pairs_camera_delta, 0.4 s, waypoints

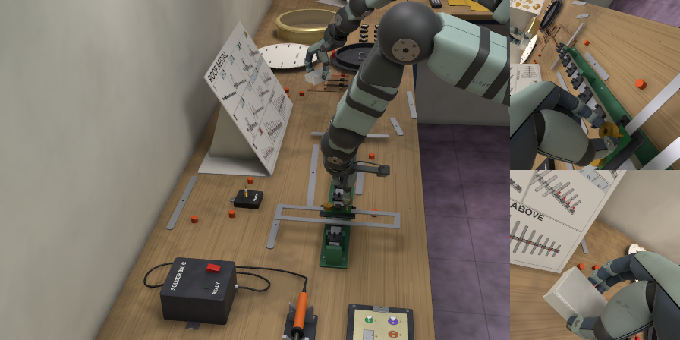R 180 -278 1855, 5 86 51, -66 -36 66, 32, tips 12 16 104, 20 61 105, 5 61 105, -9 36 47. L 192 57 1355, 4 86 51, -17 51 -84, 7, tips 14 -26 105, 13 -53 106, 5 -37 53, -9 -36 47. Base. Camera 1638, -5 -86 -51

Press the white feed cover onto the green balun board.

R: position x=+0 y=+0 z=+0 grip=-15 thumb thumb_x=+2 thumb_y=+26 thumb_z=-8 index index_x=-1 index_y=-14 index_z=-3 middle middle_x=-1 middle_y=-13 middle_z=-5 ring ring_x=+0 ring_y=+0 ring_z=+0 | L: position x=+1 y=+2 z=+1 grip=-7 thumb thumb_x=+1 thumb_y=-9 thumb_z=-2 index index_x=+1 index_y=+9 index_z=-3 middle middle_x=+0 middle_y=+0 middle_z=+0 ring ring_x=+0 ring_y=+0 ring_z=+0 | base forward=+0 left=+0 turn_left=+0.0
